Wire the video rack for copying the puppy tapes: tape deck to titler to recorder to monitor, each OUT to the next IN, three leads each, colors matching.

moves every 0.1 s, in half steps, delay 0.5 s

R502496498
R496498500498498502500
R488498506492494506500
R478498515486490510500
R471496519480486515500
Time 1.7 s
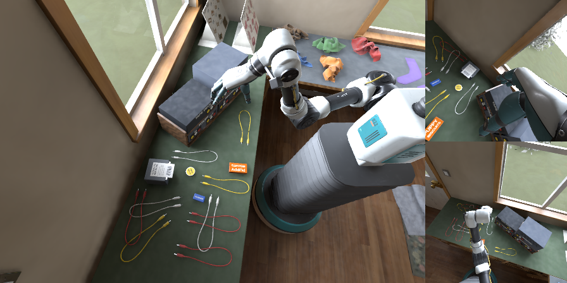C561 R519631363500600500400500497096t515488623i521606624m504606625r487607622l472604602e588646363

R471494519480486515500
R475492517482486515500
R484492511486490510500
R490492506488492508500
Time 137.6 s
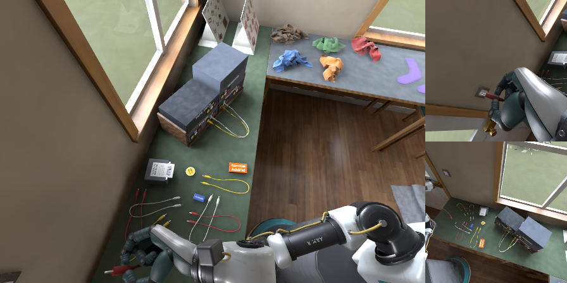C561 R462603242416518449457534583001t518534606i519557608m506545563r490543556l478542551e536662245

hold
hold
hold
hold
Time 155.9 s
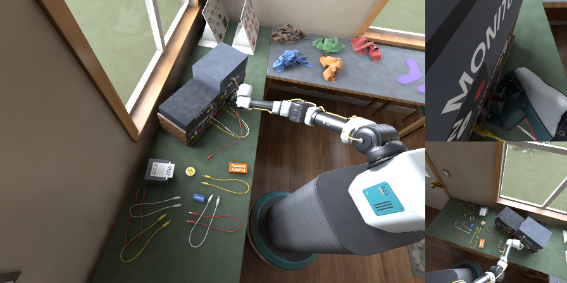C561 R533751461444583496553540574011t517528606i518566608m506544574r490541564l478540558e611684394

R490470446509468477500
R474476444510464485500
R464482440511460495500
R461486436510460503500
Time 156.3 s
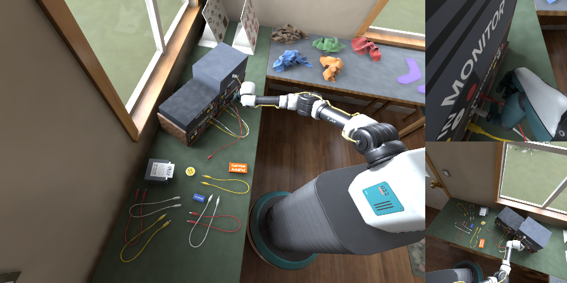C561 R538744460447585496553537576011t518528606i518566608m506544574r490541566l479540559e621676402

R460490430509460509500
R462494426507460511500
R463496420504460513500
R466496416502460512500
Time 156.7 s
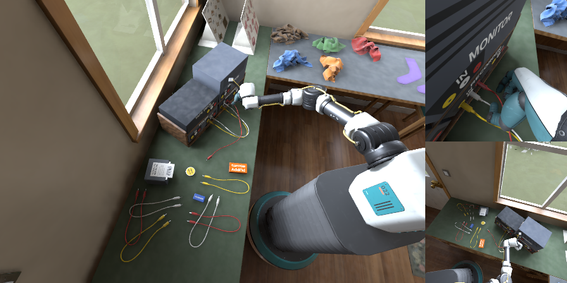C561 R538739450461592493542525587011t518528606i518566608m506544574r490540566l479540559e623672405

R468496413500460514500
R472496411502460514500
R472494411504460513500
R472494415507460509500
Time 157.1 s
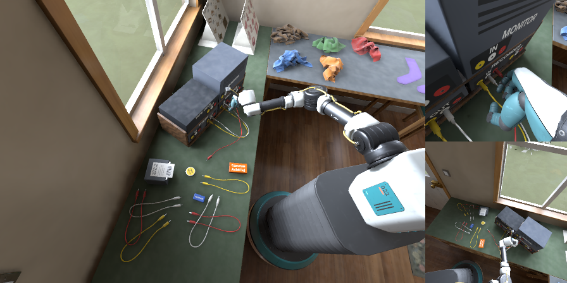C561 R529737436460591487514520597011t518528606i518566608m506544574r490540566l479540559e626673405

R469496421509460507500
R468500425510460503500
R471500421510458503500
R473498419508458503500
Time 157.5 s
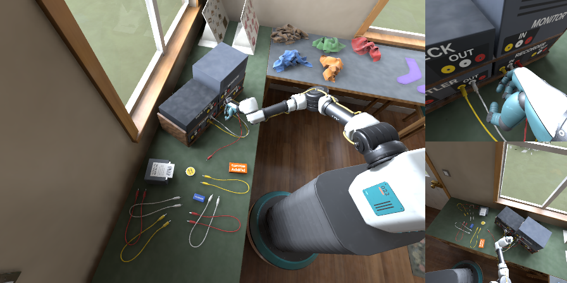C561 R524737421457588478490519598011t518528606i518566608m506544574r490540566l479540559e628674405

R477498418507458507500
R480498416505460509500
R481504419507460511500
R483514423507462511500
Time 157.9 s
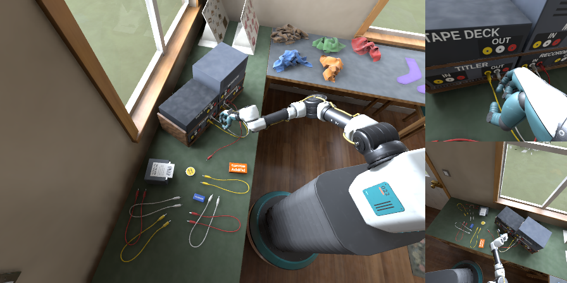C561 R518737406460587472463513592011t518528606i518566608m506544574r490540566l479540559e628684400

R488534440505472509500
R494552461503482507500
R497554481
R499542492
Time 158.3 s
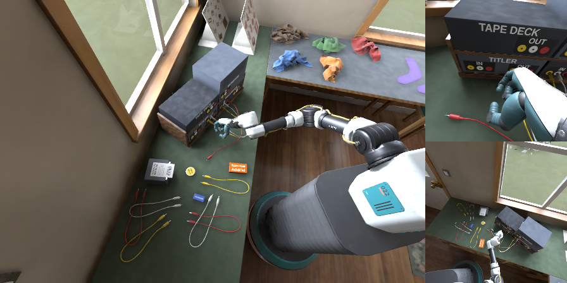C561 R513737388466587465437506577011t518528606i518566608m506544574r490540566l479540559e627695391

R503522496500500500500
R502508498
hold
hold
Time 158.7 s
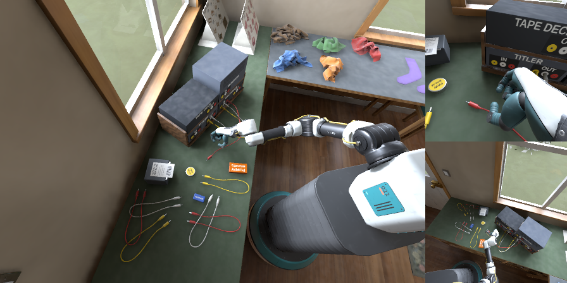C561 R511745378467587462424500565011t518528606i518566608m506544574r490540566l479540559e627703382

hold
hold
hold
hold
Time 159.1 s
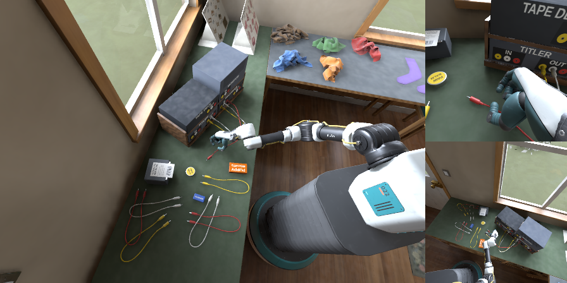C561 R511749377467586462424500565011t518528606i518566608m506544574r490540566l479540559e627705380

R500498500
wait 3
R483506477500498500500
R467518459500496500500
R461528450
R467532459502496500500
R478534471502496500500
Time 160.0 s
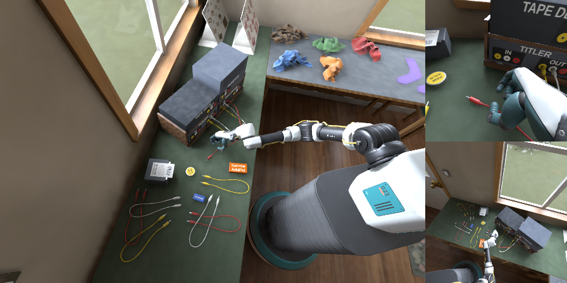C561 R511749378467586462424500565011t518528606i518566608m506544574r490540566l479540559e627705380

R488536482500496500500
R497534492500498500500
R501530496
R500524498
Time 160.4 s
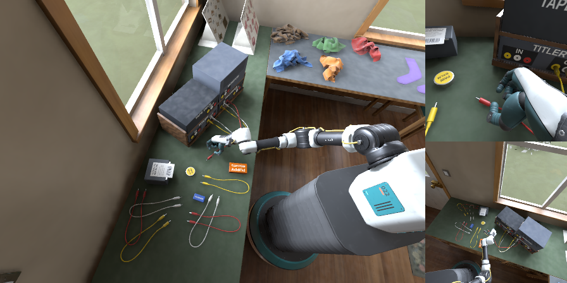C561 R504754370468587461422500563011t518528606i518566608m506544574r490540566l479540559e620710369

R500516498
R502510500
R502506500
hold
